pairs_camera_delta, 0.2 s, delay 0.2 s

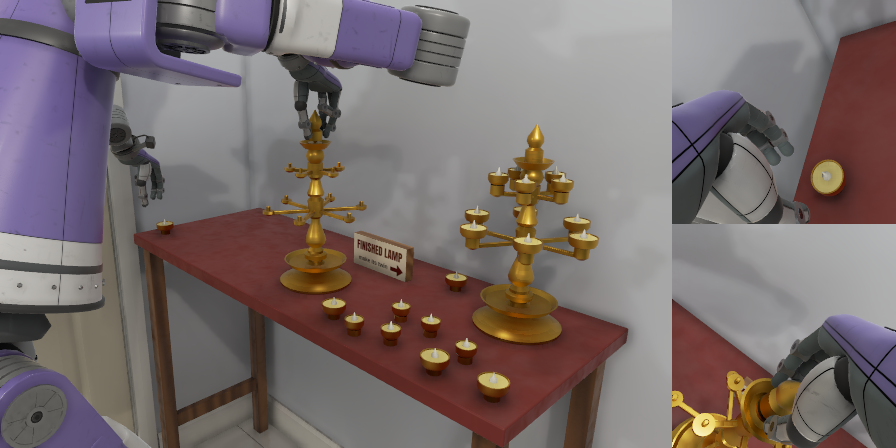R -38 -174 1036, -1 96 29, 66 -21 72, 26, tips 14 27 124, 24 68 125, 6 67 125, -10 42 56. L -458 -66 1372, 0 94 33, -13 33 -94, 46, tips 15 -16 125, 24 -78 125, 6 -77 125, -10 -40 66. Base. Camera 431, 1 -96 -29

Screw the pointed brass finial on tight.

R: position x=+0 y=+1 z=+0 rotation rx=+0.1 ry=-29.0 rz=-8.7 grip=+1 thumb thumb_x=+0 thumb_y=+0 thumb_z=+0 index index_x=+0 index_y=+0 index_z=+0 middle middle_x=+0 middle_y=+0 middle_z=+0 ring ring_x=+0 ring_y=-2 ring_z=+8 | L: position x=+0 y=+0 z=+0 thumb thumb_x=+0 thumb_y=+0 thumb_z=+0 index index_x=+0 index_y=+0 index_z=+0 middle middle_x=+0 middle_y=+0 middle_z=+0 ring ring_x=+0 ring_y=+0 ring_z=-1
